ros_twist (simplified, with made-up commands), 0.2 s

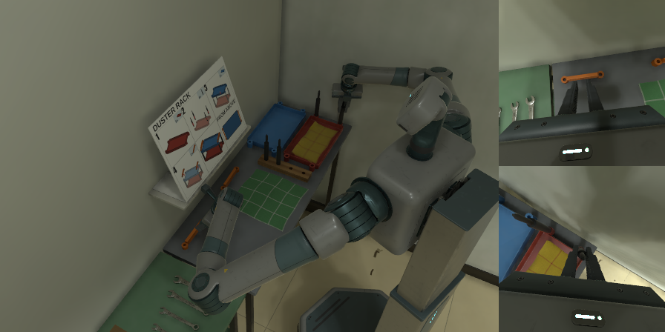R 672 -508 111, 20 -21 -96, -72 -69 0, 18. L 582 382 94, 49 18 -85, 35 -93 0, 20. Base. Camera -320 914 1474, 53 -45 -72, -66 -75 -1

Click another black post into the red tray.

right_twist: {linear: {x: 0.002, y: -0.002, z: 0.046}, angular: {x: 0.00, y: 0.00, z: 0.00}}
right_gripper: {position: 0.000}
left_twist: {linear: {x: 0.004, y: -0.003, z: -0.002}, angular: {x: 0.00, y: 0.00, z: 0.00}}
left_gripper: {position: 0.020}
cmd_vel: {linear: {x: 0.000, y: 0.000}, angular: {z: 0.00}}
